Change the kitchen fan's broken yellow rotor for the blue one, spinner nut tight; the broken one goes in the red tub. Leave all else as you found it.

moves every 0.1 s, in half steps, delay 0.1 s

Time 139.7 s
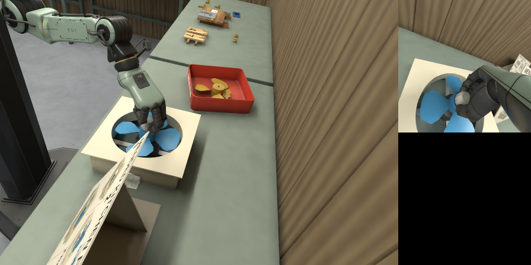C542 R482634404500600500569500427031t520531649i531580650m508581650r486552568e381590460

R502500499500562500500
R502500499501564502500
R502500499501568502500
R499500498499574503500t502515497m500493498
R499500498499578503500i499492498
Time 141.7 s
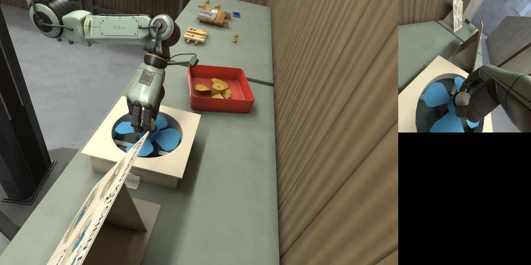C542 R482634404500600501476501403036t520527649i531582650m508583650r486552568e402587455

R498500501499426498500t500497500m500504500r500499506
R501500502499428498500i499502500r500499506
R501500502501434497500r501499506
R500500500501440497500r501499505
R497500499501444497500r500499504
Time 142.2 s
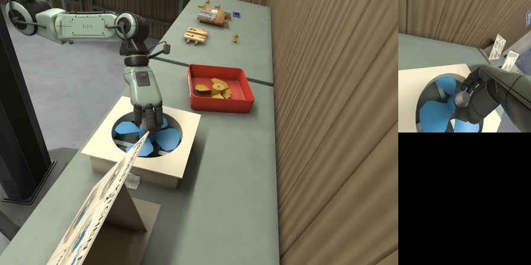C542 R482634404499600500545501411047t519523649i531588650m508589650r486550575e385590459

R498500501501444497500r500499502
R500500500501444497500
R500500500501446497500
R500500500500446500500
R500500500500446500500
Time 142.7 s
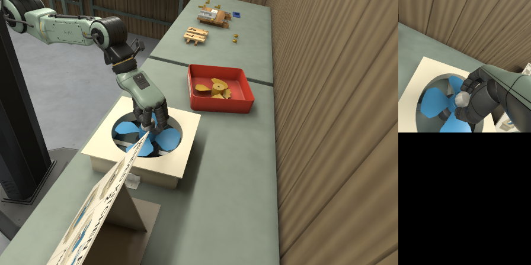C542 R482634404500600500584500446046t519523649i531588650m508589650r487548579e381590460

R499500498502444499500
R499500498502442499500
R500500500500440500500
R500500500500438500500
R500500500503432501500
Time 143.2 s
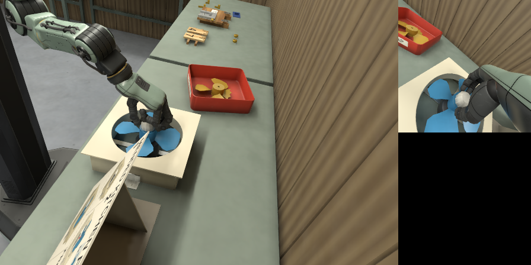C542 R482634404500600500600500499046t519523649i531588650m508589650r487548579e387589455

R499500498501426502500
R499500498501426502500
R500500500503448501500
hold
hold
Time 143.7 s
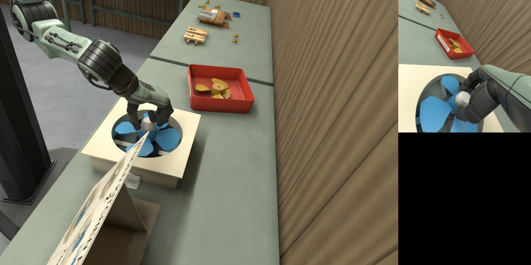C542 R482634404501600500582499557046t519523649i531588650m508589650r487548579e398587442

R498498501
Rt500501500i500498500m500499500
R502500499498506501500t500505500i500495500m500496500
R502502499500512500500t500508500i500492500m500492500
R498500501500518500500t500511500m500490500
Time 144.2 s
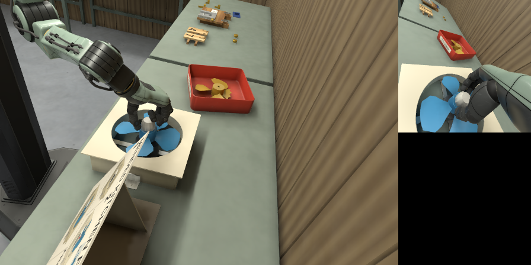C542 R482634404500600500582500557043t519525649i531586650m508587650r487548579e399586442

R498500501500524500500t500502500i500494500m500495500
R499500503500538500500t501503499i500497499m500499499
R498500501500552500500t503516496i499492498m499493497r500500498
R500500500500560500500t504529491i498487496m499487495r500500496
R500500500498562501500t504534489i498483495m499483494
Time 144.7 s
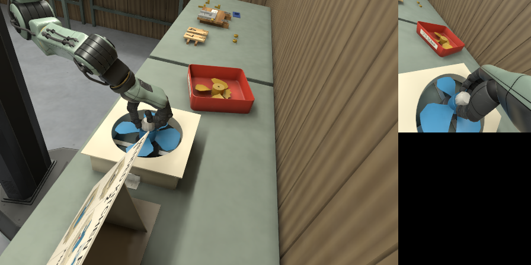C542 R481634404500600501596500529033t519530649i531580650m508582650r487548579e392588449

R500498500497564499500m500484494r500500496
R503498501497564499500t504533489i498482495m500483494r500500497
R502498499500560500500r500500497
R500498500500558500500r500501497
R500500500497556499500
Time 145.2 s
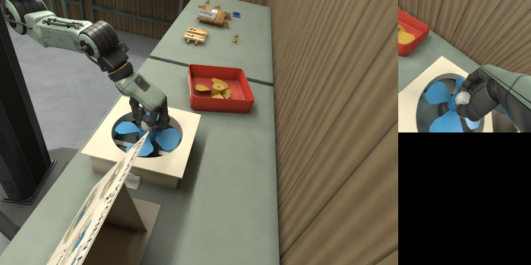C542 R482634404500600501595501470030t519531649i532579650m508581650r487548573e383590458

R500500500497554499500t504533489i497484495m499484494r500501497
R500498500500554500500t504532489r500501497
R500500500500556500500
R500500500498558501500t504531490i497485495m499485494r500501498
R500498500501558502500
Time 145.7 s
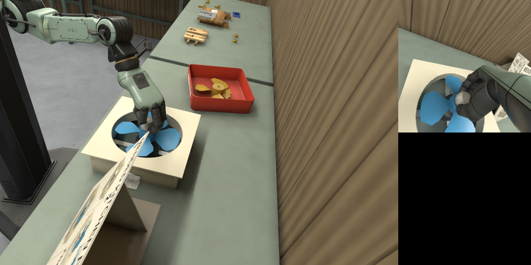C542 R482634404500600501566500425030t519531649i532579650m508581650r487550569e381590460

R501500497501560502500
R499500498500562500500
R499498498498562501500
R499500498501564502500
R499500498501564502500
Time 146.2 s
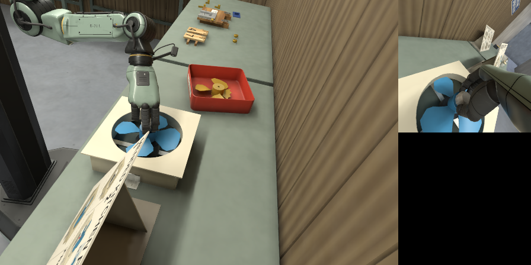C542 R482634404501600500514500401030t518531648i532579650m508581650r487551568e391589457

R496498498501564502500t508531490r500501500
R496498498501560502500
R496498498501544502500t512531490m499483494
R496498501500486500500t517531490
hold
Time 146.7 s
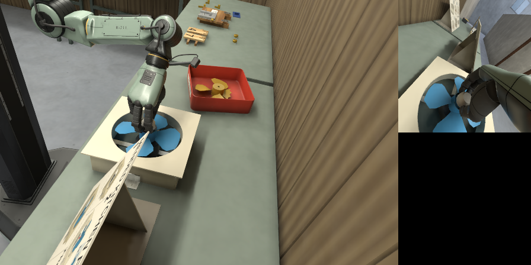C542 R483634404501600500462500407029t509532648i532577649m508583650r487552567e406586454

R496498501t519532490
hold
hold
Rt511521494i497491497m500489496
Rt503505499i499498499m500497499
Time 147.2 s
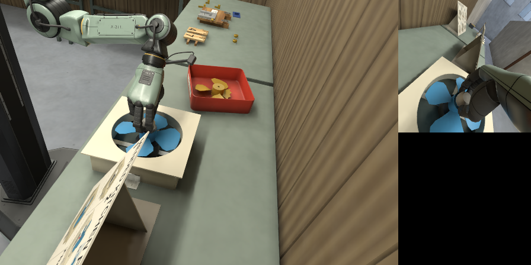C542 R483634404501600500475500403030t513531648i532577649m508582650r487552568e402587455

Rt500499500i500501500m500501500
hold
Rt501500500i500501500m500501500
Rt501500500m500501500
Rt501497500i500503500m500504500
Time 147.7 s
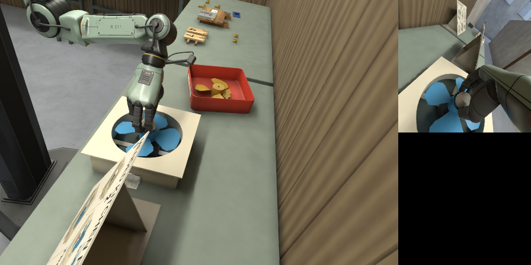C542 R482634404501600500474500403035t513528648i533580650m508583650r487552568e402587455

Rt504493500i499508500m500507500r500498504
Rt506492500i499511500m500507500r500499506
Rt505496500i499507500m500504500r500499506
Rt503500500m500500499r500499507
Rr500499506
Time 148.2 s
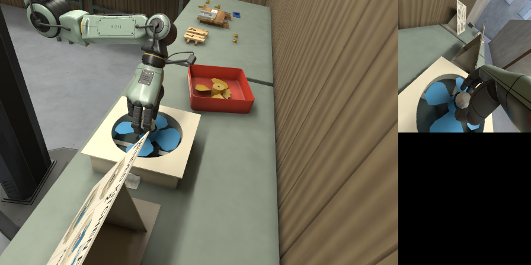C542 R482634404501600500474500403051t518521648i532590650m508591650r487550574e402587455

R500498500501498497500t501498500i499502500m500502500r500499505
R498488501499492496500t500494500i499506500m500506500
R498476501499484491500t500491500i499509500m500509500
R499456506499472484500t500489500i500511500m500511500
R505442518496466476500t500490500i500510500m500510500
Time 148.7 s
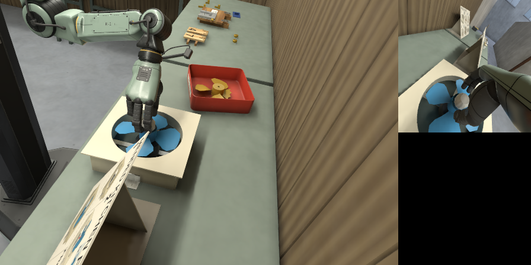C542 R483630404507600500483501401063t519515648i530597650m508597650r487549580e399588456

R522436548497470471500
R537436574501476466500
R543436584503480465500
R544438586503480465500
R544442581503480465500
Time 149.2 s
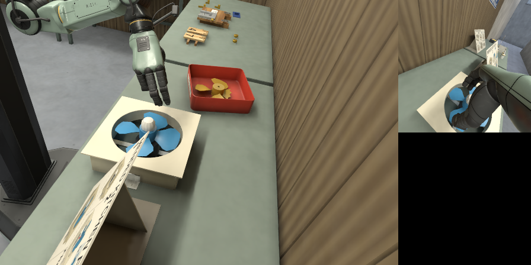C542 R491612421535594504509501400079t519507648i531605650m508605650r487549580e386590460

R537448571504482469500
R527462552505488478500
R518478531503492486500
R509490513
hold
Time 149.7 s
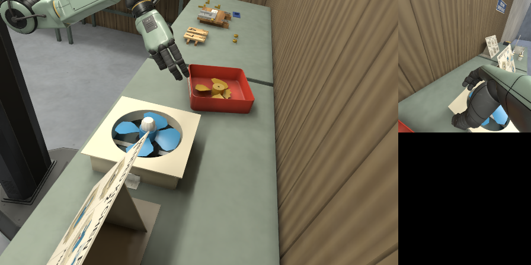C542 R500601436553584511521500402080t519507648i531605650m508605650r487549580e381590460

R500500500502500499500
hold
hold
hold
hold
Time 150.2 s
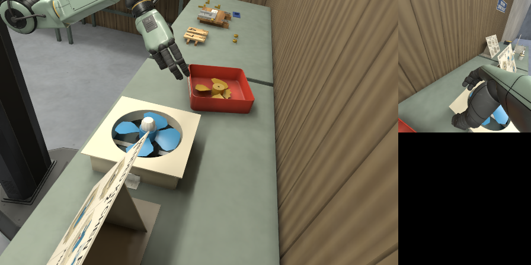C542 R500601436553584512521501402080t519507648i531605650m508605650r487549580e380590460

hold
hold
hold
hold
hold
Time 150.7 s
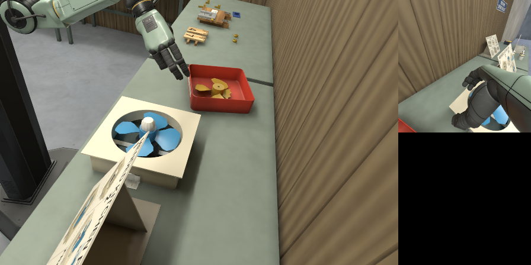C542 R500601436553584512521501402080t519507648i531605650m508605650r487549580e380590460

done
